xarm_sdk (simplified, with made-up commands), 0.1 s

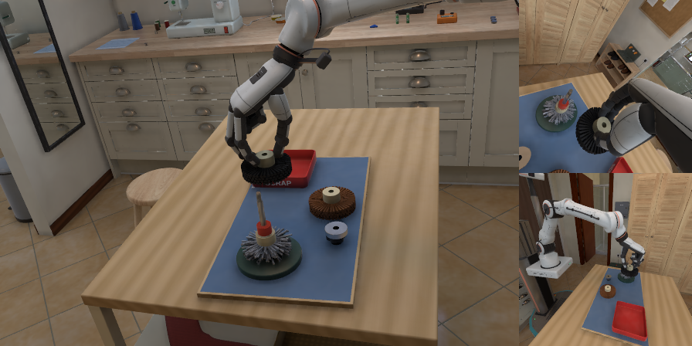R 762 -157 1062, 0 0 -100, 93 37 -1, 31, tips 22 41 176, 34 93 178, 9 94 178, -14 61 79, -31 60 72. Camera 558 783 1558, 20 -85 -49, -98 -15 -14
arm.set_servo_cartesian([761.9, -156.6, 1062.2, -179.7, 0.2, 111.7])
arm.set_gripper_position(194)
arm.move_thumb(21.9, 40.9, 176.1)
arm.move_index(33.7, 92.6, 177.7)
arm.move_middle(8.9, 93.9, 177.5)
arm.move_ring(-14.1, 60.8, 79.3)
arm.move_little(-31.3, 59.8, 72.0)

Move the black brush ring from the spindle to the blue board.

arm.set_servo_cartesian([762.0, -173.5, 1009.2, -179.7, 0.5, 111.6])
arm.set_gripper_position(101)
arm.move_thumb(22.0, 54.0, 173.0)
arm.move_index(32.8, 87.1, 175.8)
arm.move_middle(8.8, 86.9, 175.0)
arm.move_ring(-14.7, 60.4, 79.5)
arm.move_little(-30.8, 59.8, 72.0)
